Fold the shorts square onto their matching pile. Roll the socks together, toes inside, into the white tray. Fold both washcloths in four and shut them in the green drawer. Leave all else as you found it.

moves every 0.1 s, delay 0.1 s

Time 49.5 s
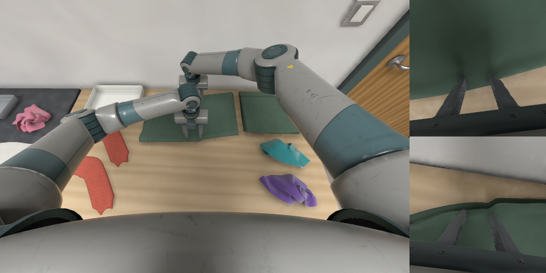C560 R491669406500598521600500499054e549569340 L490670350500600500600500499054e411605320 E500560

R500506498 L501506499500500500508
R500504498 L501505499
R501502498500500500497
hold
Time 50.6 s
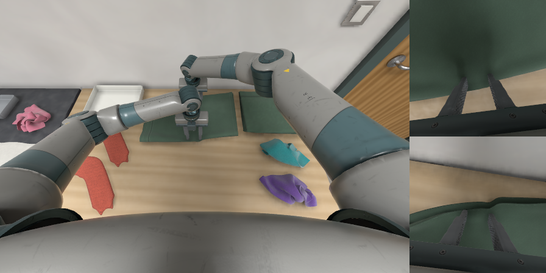C560 R490672406500598521600500499045e548571340 L490672350500600500600500499045e411606319 E500560

hold
hold
R501499499500500500496 L500501499500500500496
hold
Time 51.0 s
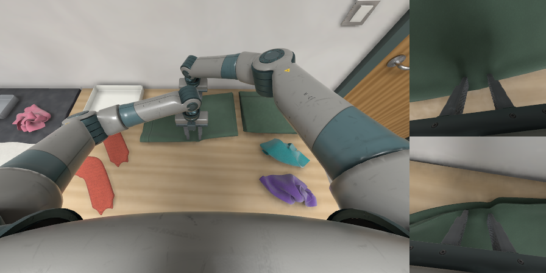C560 R491672406500598521600500499042e549571340 L490672350500600500600500499041e411606319 E500560

hold
hold
R500499499500500500495 L500500499500500500494
hold
hold
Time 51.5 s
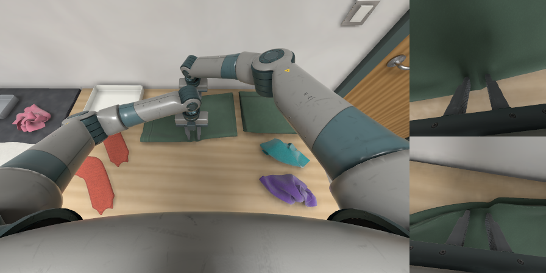C560 R490671406500598521600500499037e548571339 L490672350500600500600500499036e411606319 E500560

hold
R501499499500500500495 L500500499500500500496
hold
R501499498500500500495 L500500499500500500494
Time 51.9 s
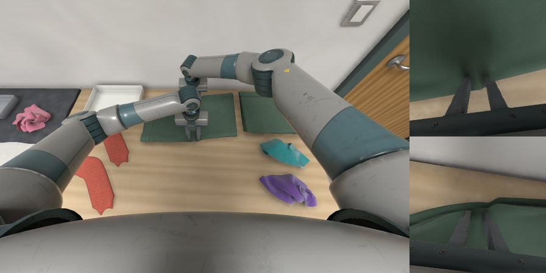C560 R491671406501598521600500499032e548571339 L490672350500600500600500499032e411606319 E500560

hold
R501499499500500501495 L501501499501500500495
hold
hold
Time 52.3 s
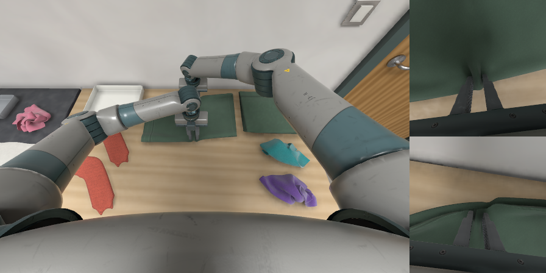C560 R491671406500598521600500499022e549571339 L490672350500600500600500499022e411606319 E500560

hold
R501500499500500500495 L500500499500500500495
hold
R500499498
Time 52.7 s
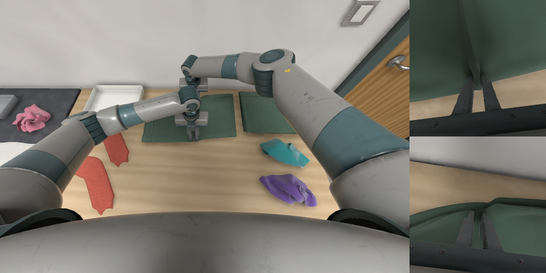C560 R491672406500598521600500499017e549571339 L490672350500600501600500499018e411606319 E500560

hold
R500499498500500500495 L500500499500500500494
R501499499
hold
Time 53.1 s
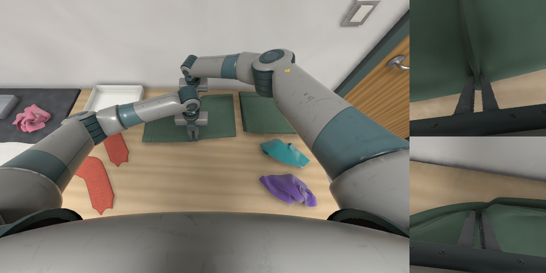C560 R490672406500598521600500499013e548571339 L490672350501600501600499499014e410606319 E500560

L501501499
hold
R501499499501500500496 L501501499500500501495
hold
L500501499
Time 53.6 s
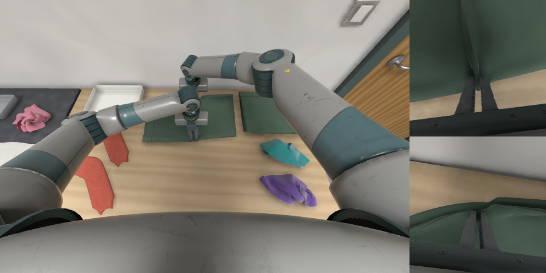C560 R491671406500598521600500499009e549571340 L490672350500600501600500499012e411606319 E500560

hold
hold
R500500499500500500497
hold
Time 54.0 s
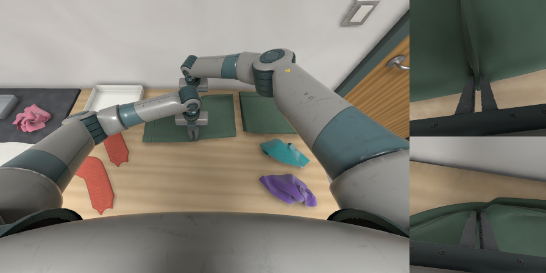C560 R491671406500598521600500499005e549571340 L490672350500600501600500499012e411606319 E500560

R500500499500500500503
Re495500499
hold
hold
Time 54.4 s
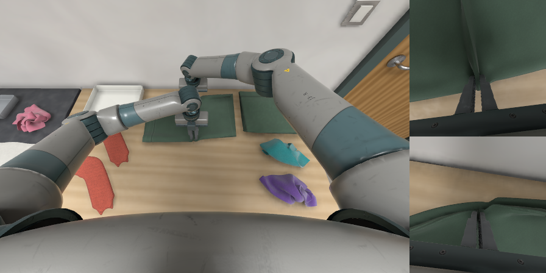C560 R490671406500598521600500499006e548570340 L490672350500600501600500499012e411606319 E500560

hold
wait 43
R501500499500500500495 L500501499500500500494
L500501499500500500494
L500501499500500500494
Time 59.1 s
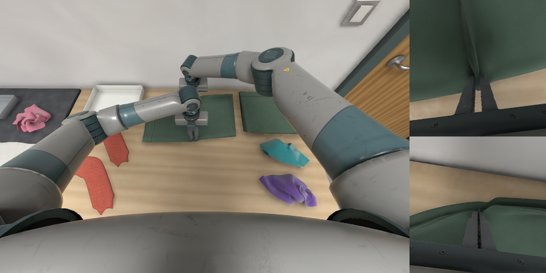C560 R491671406500598521600500499003e548570340 L490672350500600501600500499010e411606319 E500560

L500502499500500500495
L500502499500500500495
L500502499500500500495
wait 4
R500500497
R500499496
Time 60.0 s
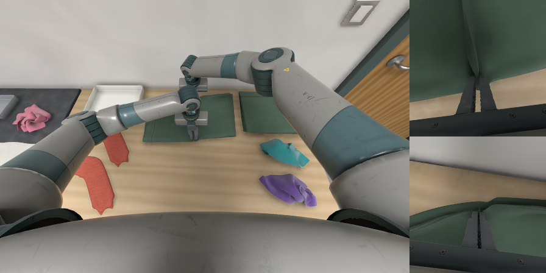C560 R491671406500598521600500499003e548570340 L490672350500600500600500499009e411606319 E500560

R500499493
R501498491
R501497489
R501496488
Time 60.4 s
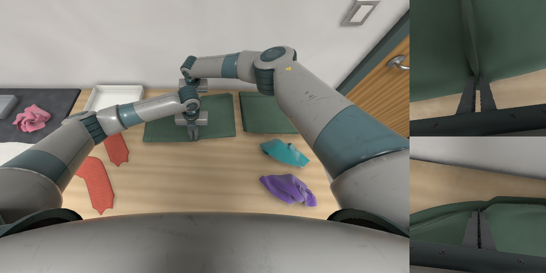C560 R490671404500598521600500499003e550569340 L490672350500600500600500499009e411606319 E500560

R501496488
R501496489
R500497491
R500498493
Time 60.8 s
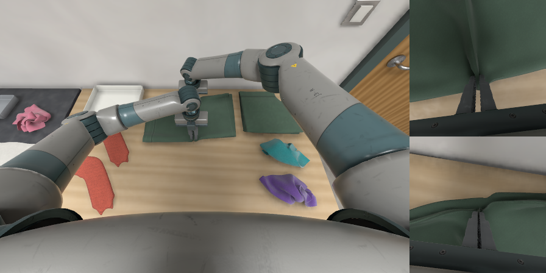C560 R491670401500598521600500499003e553567341 L490672350500600500600500499009e411606319 E500560

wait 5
R501499499
hold
hold
R501499499500500500510
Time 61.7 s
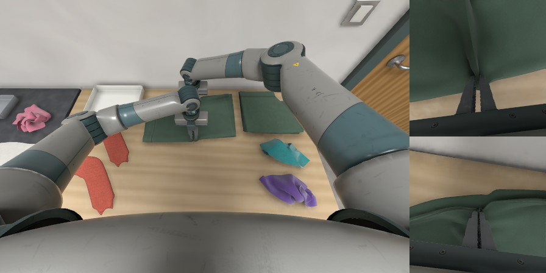C560 R490670400500598521600500499003e553567341 L490672350500600500600500499009e411606319 E500560

R501499499500500500517
hold
R501499500500500500510
R501498500
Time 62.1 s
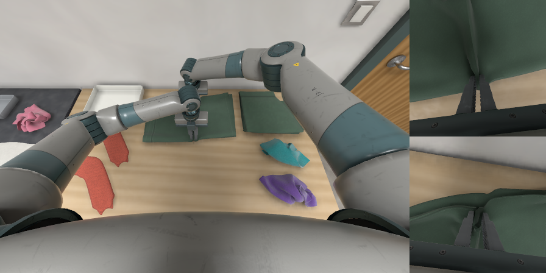C560 R491670400500598521600500499030e553567341 L490672350500600500600500499009e411606319 E500560

R501498500500500500505
R500497502
R500496505500501500504
R500495509
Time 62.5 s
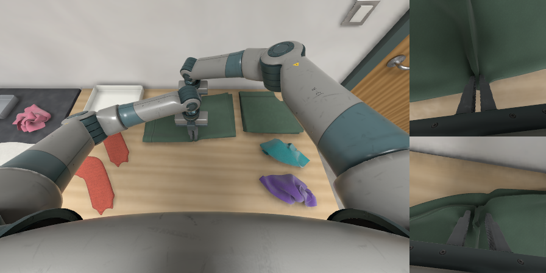C560 R491669400500598521600500499039e553567341 L490672350500600500600500499009e411606319 E500560

R500495512
R499495516
R499494517500499500505
R499494517
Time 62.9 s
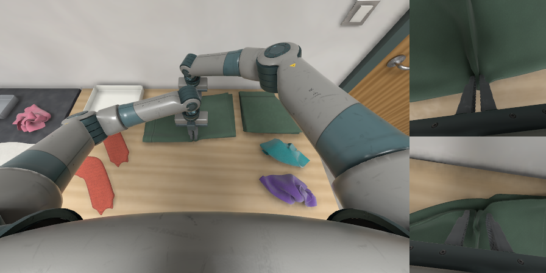C560 R490668406500598520600500499044e549568340 L490672350500600500600500499009e411606319 E500560

R499494516
R499495513
R500496509
hold
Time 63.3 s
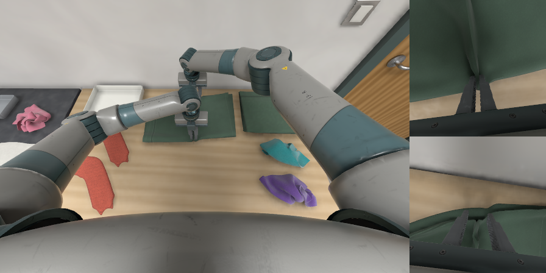C560 R490666411500598520600500499044e544569339 L490672350500600500600500499009e411606319 E500560

hold
hold
hold
R501500500500499500500
R500502500499498500497
